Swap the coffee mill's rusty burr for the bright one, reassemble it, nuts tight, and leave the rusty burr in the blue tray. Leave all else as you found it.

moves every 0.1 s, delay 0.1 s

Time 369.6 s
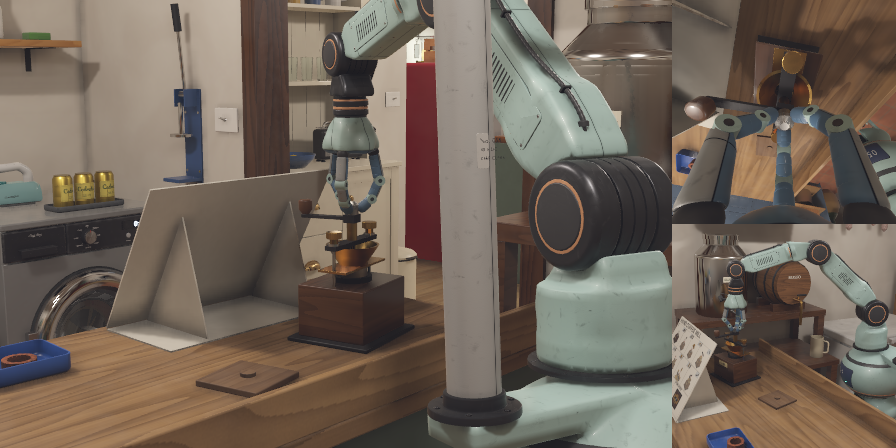C510 R502558634500600500562500422017t500484646i515508646m486508646e539475558

hold
R500499500500498500500t500505498i493496497m507496497
R500499500500492500500t500501500i499500500m500500501
R500499500500473500500t500498500i502501500m498501500
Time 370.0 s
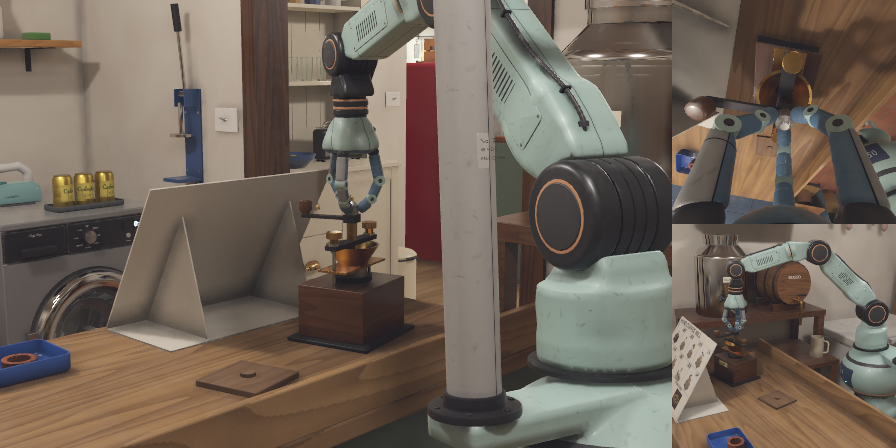C510 R502558634500600500564500423017t500483646i515509646m486508646e539475558

R500500500500453500500t500496499i504502499m497502499
R500500500500443500500t500494499i505502499m495504499
R500500500499441499500t500495500i505502500
R500500500499442499500i502501501
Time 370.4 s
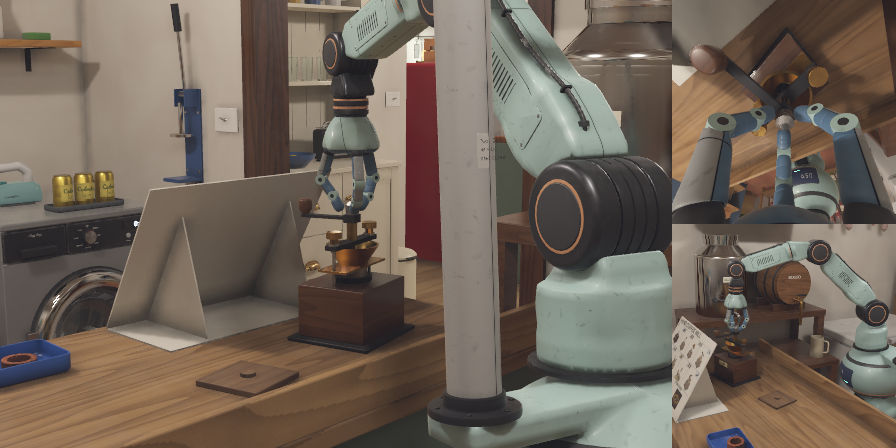C510 R502557634500600500598500483028t500478646i519511646m482511646e539475558

R500500500500441500500i501500501
R500500500500441500500m499500501
R500500500499441499500
R500500500499442499500
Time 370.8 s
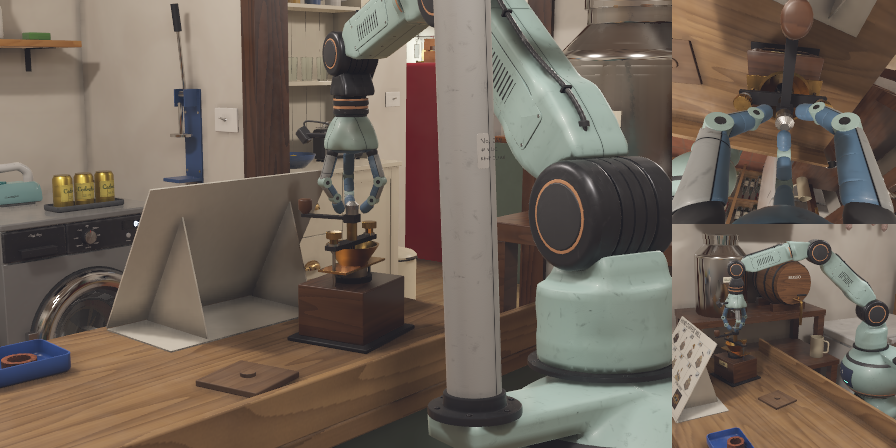C510 R502557634500600500575500566032t500477646i521512647m479512647e539475558

R500500500500442500500
R500500500500441500500
R500500500499441499500
R500500500499442499500
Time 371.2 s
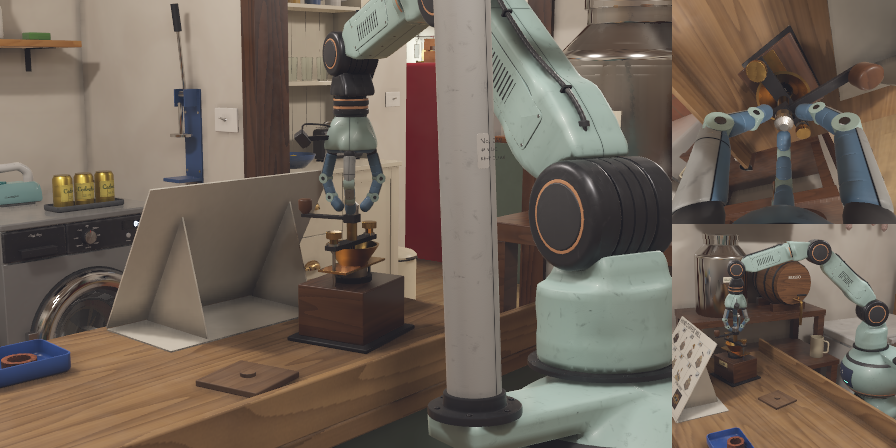C510 R502557634500600500496500600032t500477646i521512647m479512647e539475558

R500500500500442500500
R500500500500441500500
R500500500499441499500
R500500500499441499500
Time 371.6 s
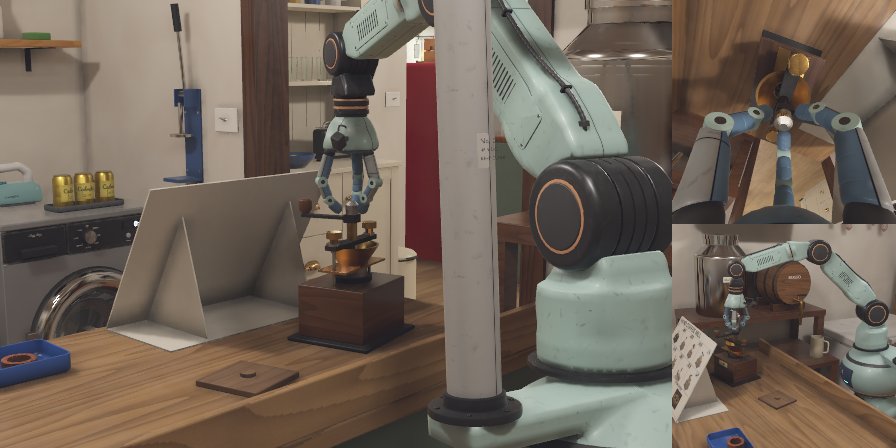C510 R502557634500600500421500561032t500477646i521512647m479512647e539475558

R500500500500441499500
R500500500500441499500
R500500500500442500500
R500500500499442500500
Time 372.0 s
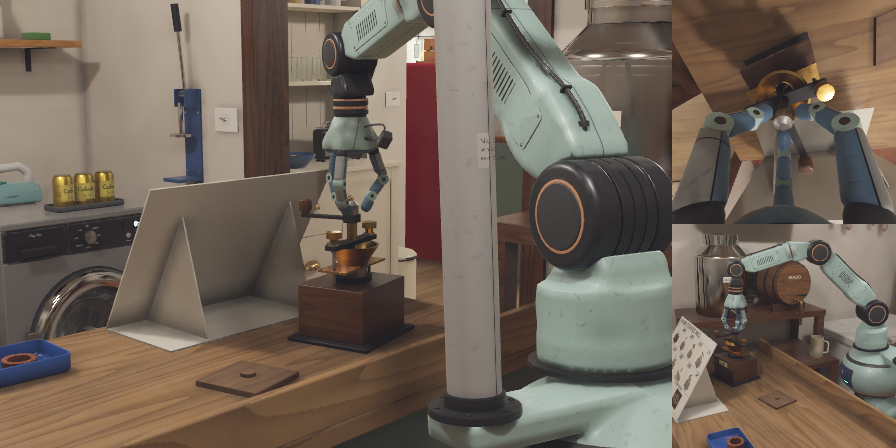C510 R502557634500600500403500476032t500477646i521512647m479512647e539475558

R500500500499442499500
R500500500500441499500
R500500500500441500500
R500500500500441500500
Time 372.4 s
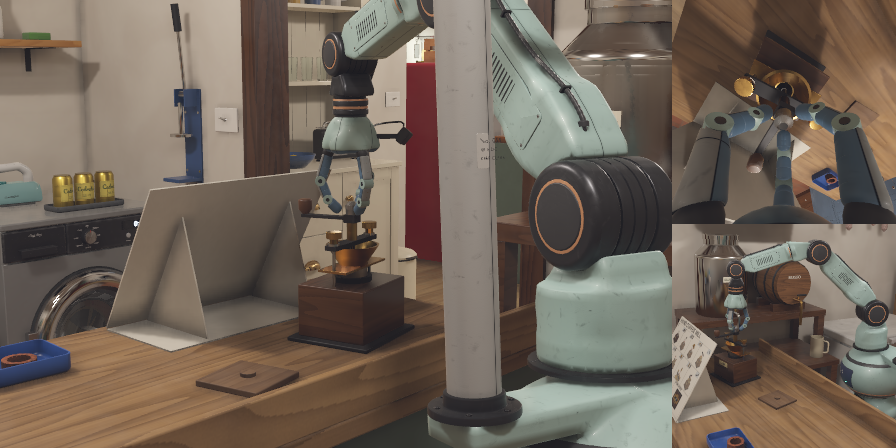C510 R502558634500600500457500410032t500477646i521512647m479512647e539475558

R500500500500446499500
R500500500500466499500
R500500500500487500500
hold
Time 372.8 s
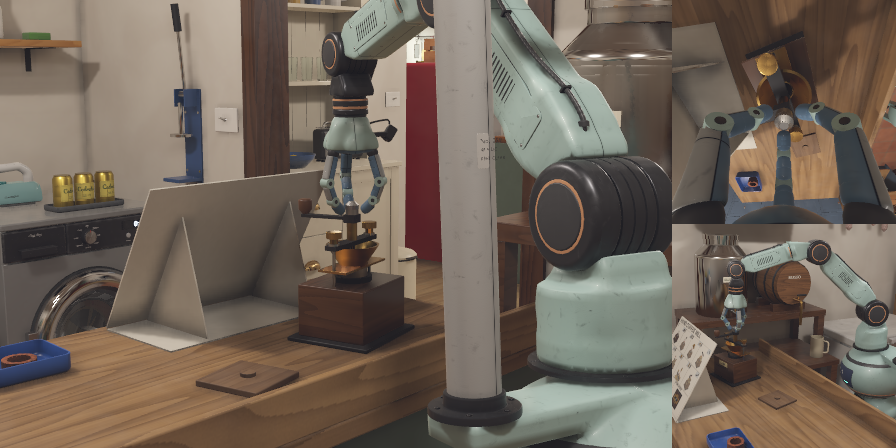C510 R502558634501600500519500402032t500477646i521512647m479512647e539475558

hold
Rt500504501i495498500m505497500
hold
Rt500505500i495498500m505497500
Rt500506500i495497500m505497500
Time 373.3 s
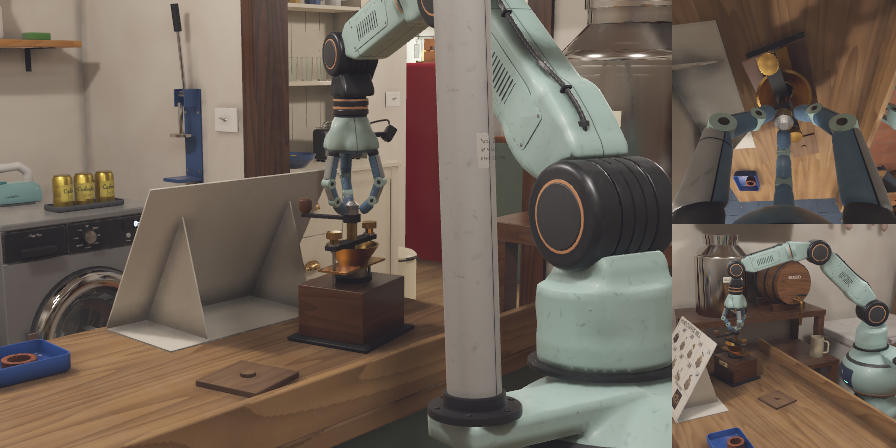C510 R502558634500600500519500402025t500479647i518510647m482510647e539475558

Rt500503499i498498499m503499499
Rt500506497i493495496m508496496
Rt500510495i488493493m513493493
Rt500512494i486492492m514492492
R500499500500504500500
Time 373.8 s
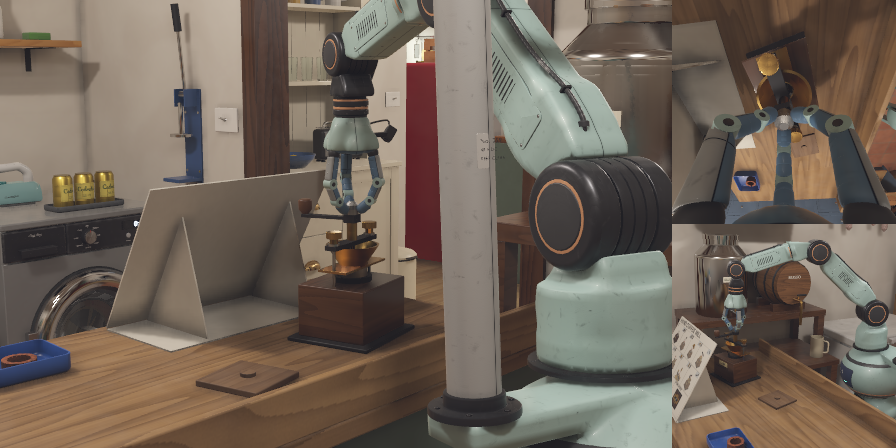C510 R502558634500600500519500402017t500483646i515509646m486508646e539475558

R500499500500523500500
R500499500500542500500
R500499500500552501500i485492492m514491492
R500499499501554501500t500512494i485491491m514491491
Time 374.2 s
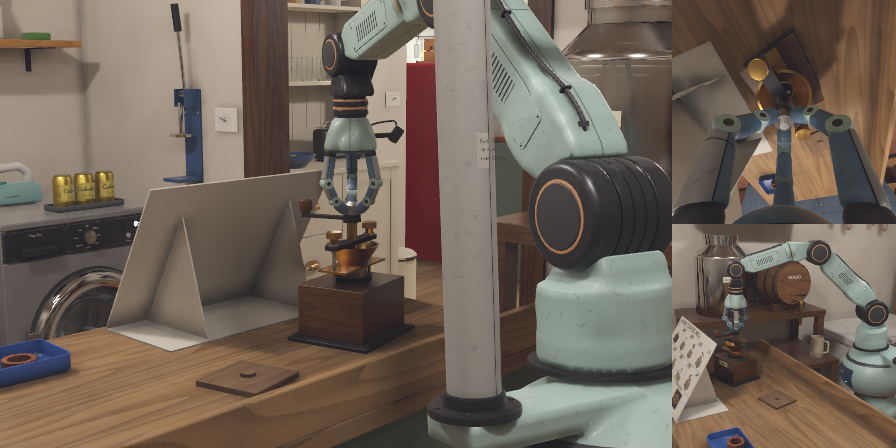C510 R502558634500600500486500401017t500484646i515508646m487508646e539475558

R500499499501554500500
R500499499500554500500
R500499499500554501500i485492492
R500499499500554501500
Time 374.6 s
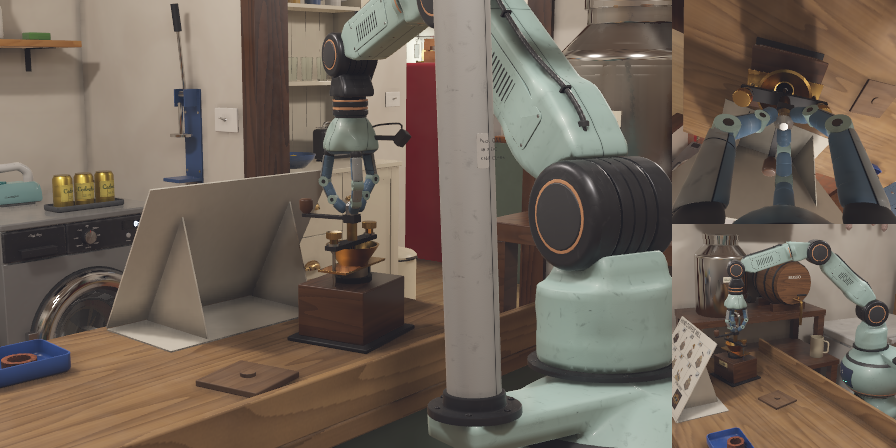C510 R502558634500600500419501442016t500483646i514508646m487508646e539475558

R500499499500554500500
R500499499500553500500
R500499499501553501500
R500499499501554501500
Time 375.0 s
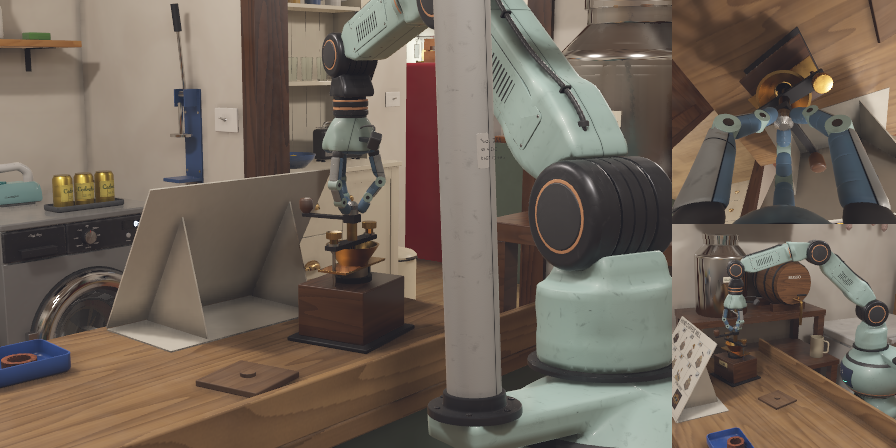C510 R502558634501600500402501519016t500483646i514508646m486508646e539475558

R500499499500554501500
R499499499500553500500
R499499499500554500500
R499499499501554501500
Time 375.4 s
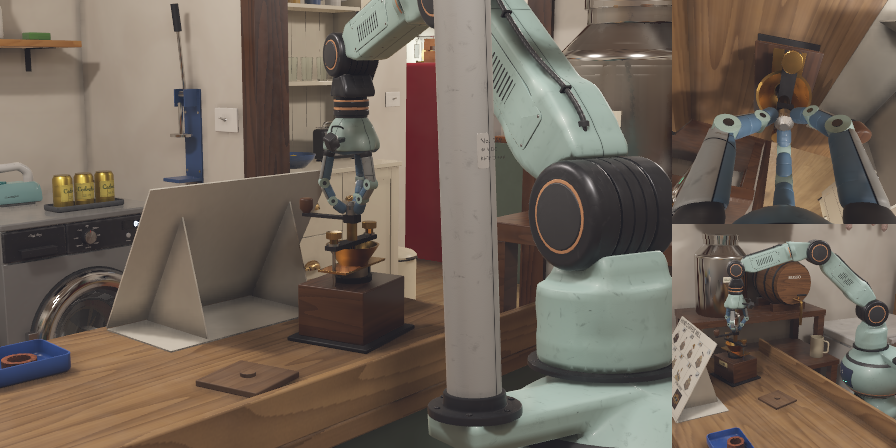C510 R502558634501600500446500584016t500484646i514509646m486508646e539475558

R499499499501553501500
R499499499500551501500
R499499500500542500500
R499499500501533500500
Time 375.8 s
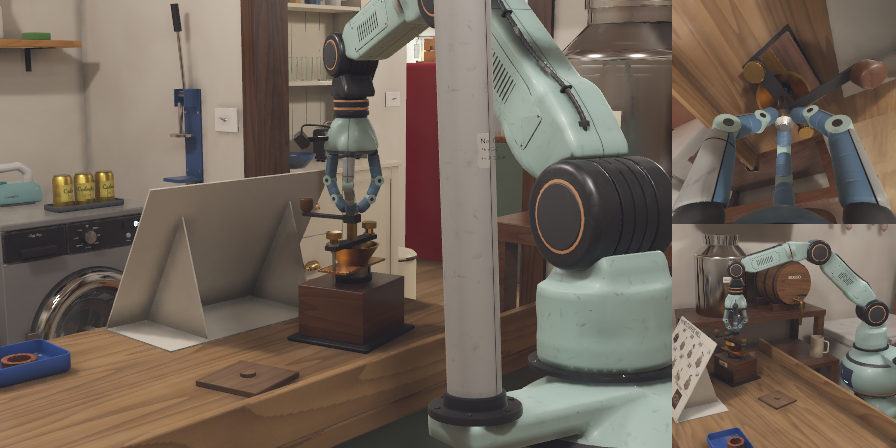C510 R502558634500600500523500597016t500484646i514509646m486508646e539475558

R499499499501527500500
R499499500500526501500
R499499500500527501500
R499499500501524500500m514489491
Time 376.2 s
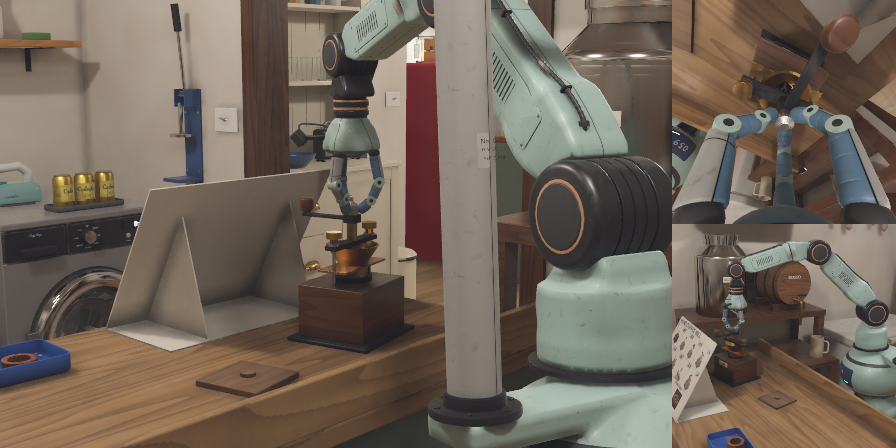C510 R502558634500600500563500577016t500484646i514508646m486509646e539475558

R499499500500515500500
hold
R499499500500501500500
hold
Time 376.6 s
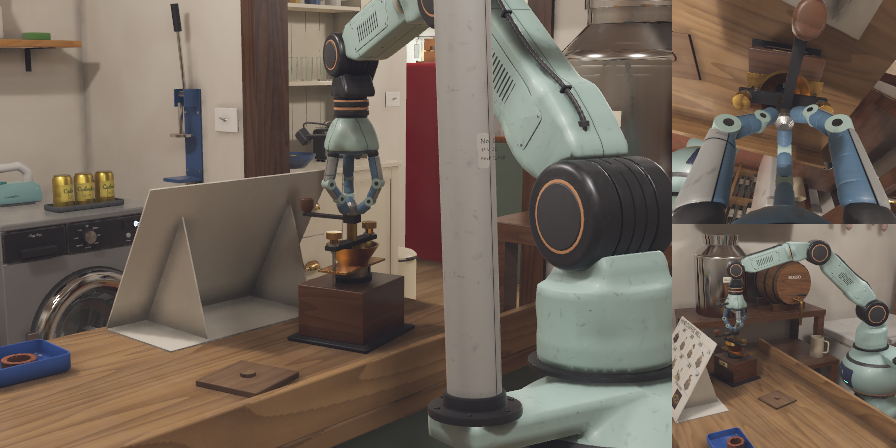C510 R502558634500600500580500560016t500484646i515508646m487509646e539475558

Ri484493491m513489491
hold
R499499500500505500500
R499499500500511500500
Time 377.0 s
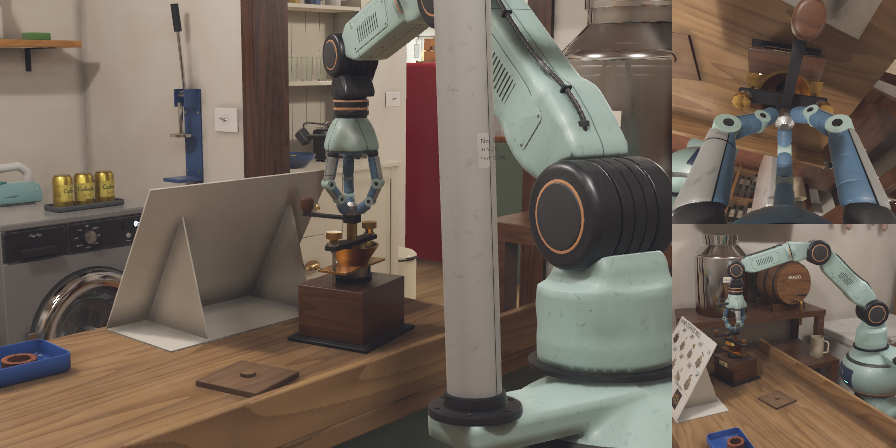C510 R502558634500600500580500560016t500484646i515508646m487509646e539475558

R499499500500513500500
R499499500501512500500
R499499500501508500500
Ri483493491m512488492
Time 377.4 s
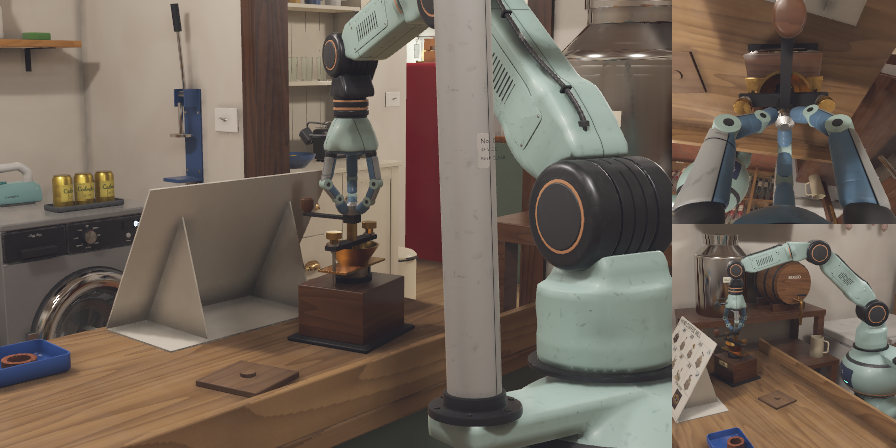C510 R502558634501600500589500545016t500484646i515508646m487509646e539475558

hold
hold
R499499500500505500500
R499499500500511500500
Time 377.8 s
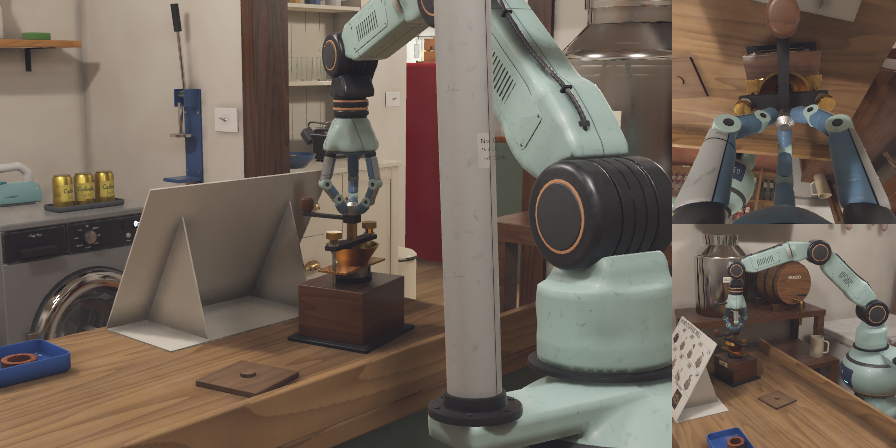C510 R502558634501600500590499543016t500484646i515508646m487509646e539475558

R499499500500513501500
R500499500500512501500
R500499500500508500500i482494491m512486492
hold
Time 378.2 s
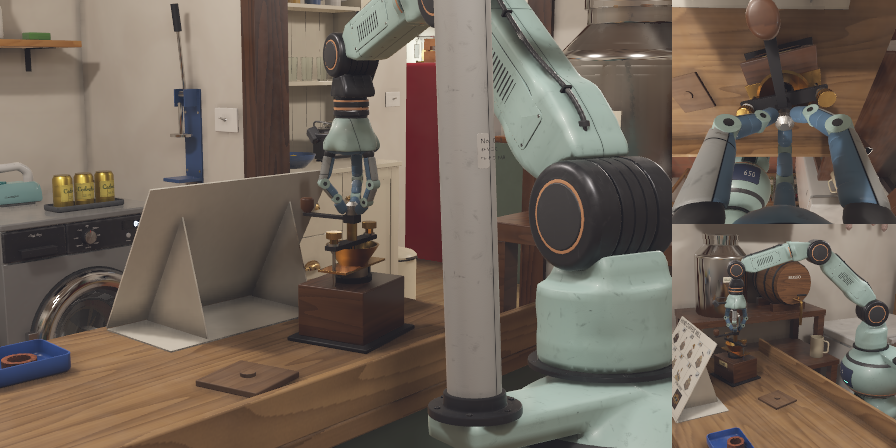C510 R502558634500600500596500527017t500484646i515508646m487509646e539475558

hold
R499499500500506500500
R499499500500511500500i481496491m511486491
R499499500500513500500
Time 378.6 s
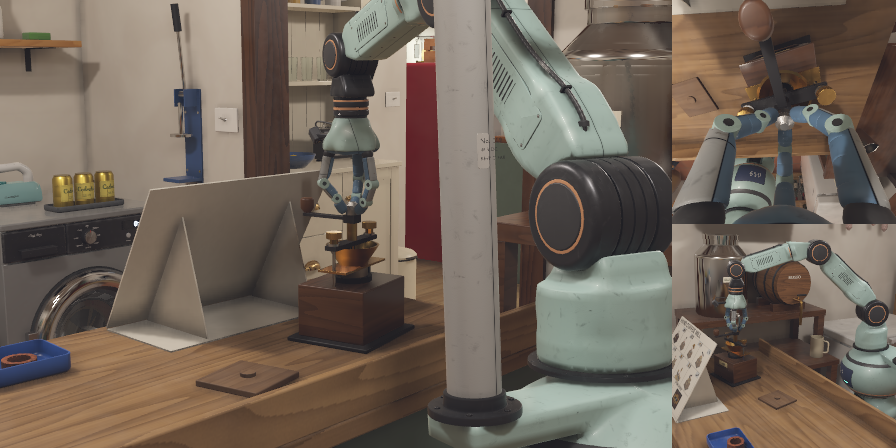C510 R502558634500600500598500521016t500484646i515508646m487509646e539475558

R500499500500513500500
R500499500500508500500
Rt501511495i481497491m511484491
hold
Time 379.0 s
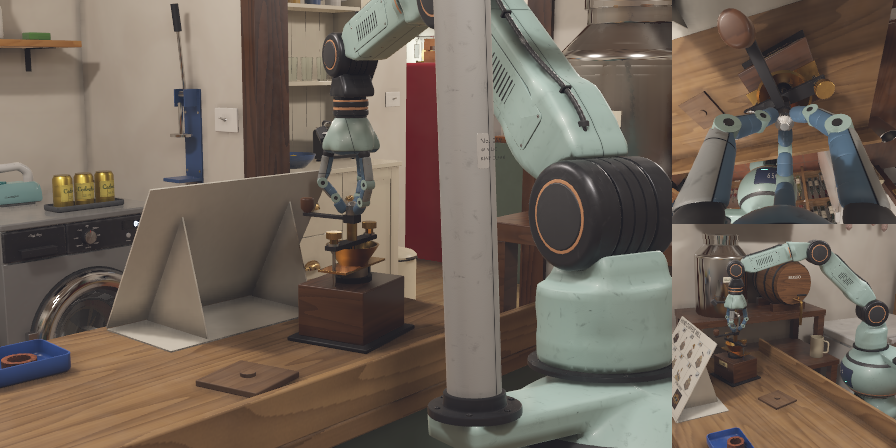C510 R502558634500600500600500506016t500484646i515507646m487509646e539475558

R500499500501501500500
hold
R499499500500501500500t501511495i480498491m510483491
hold
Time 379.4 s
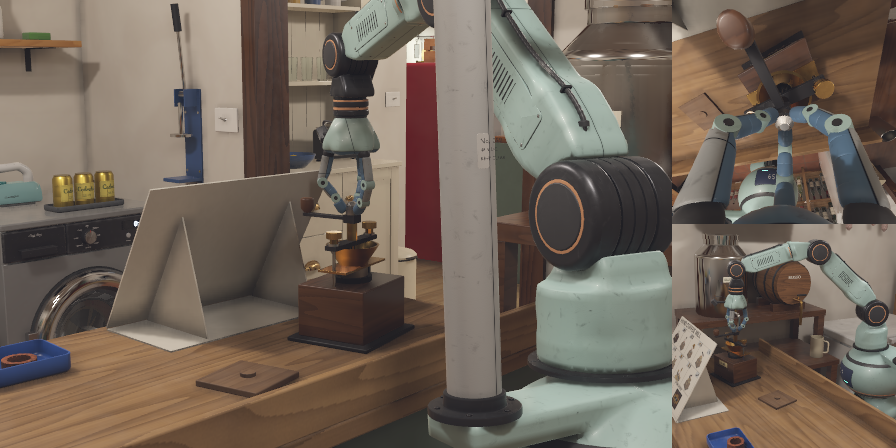C510 R502558634500600500600500505016t500484646i515507646m487509646e539475558

hold
Rt501508496i485498493m510491493
Rt500503499i495499498m503495498
Rt500499500i501500500m499500500
R500499499t500497500i503502500m497501500
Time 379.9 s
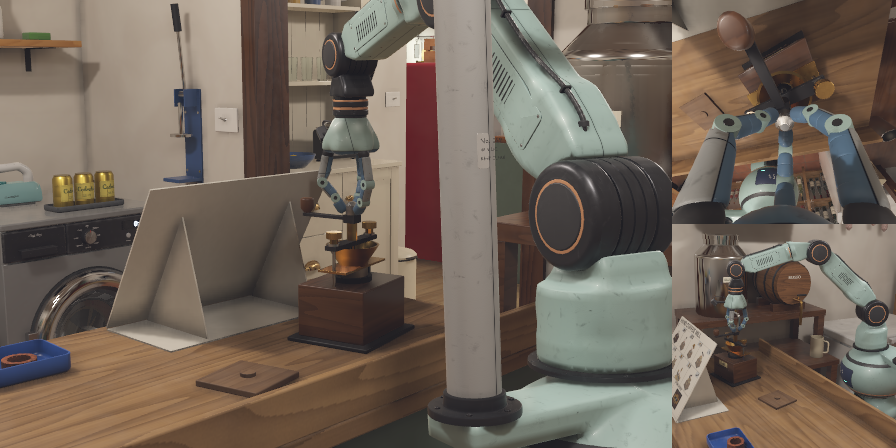C510 R502558634500600500600500505018t500484646i515508646m486511647e539475558

Rt500495500i504503500m496501500
Rt500489500i508506499m490504499
Rt500491501i507505500m492503500
Ri504503500
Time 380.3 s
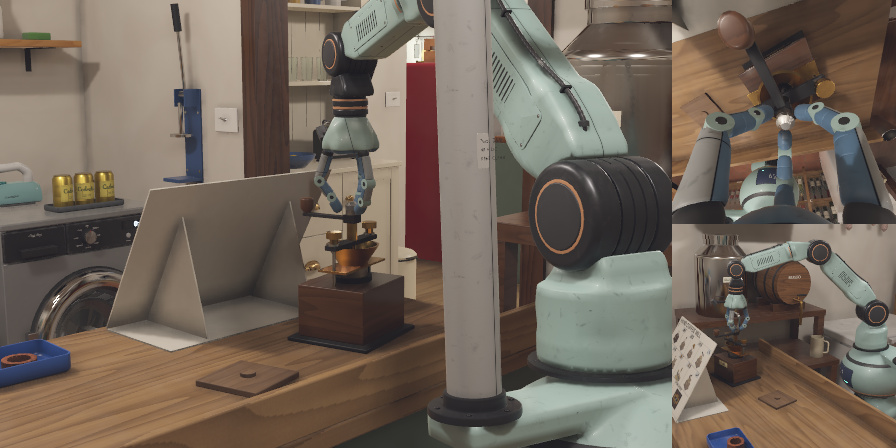C510 R502558634500600500600500504033t500475646i522512646m480513646e539475558

hold
hold
R501490500t500488500i510506501m489506500
R502481497t500476500i521512501m479512500
R506478487t500467500i529517500m471516500
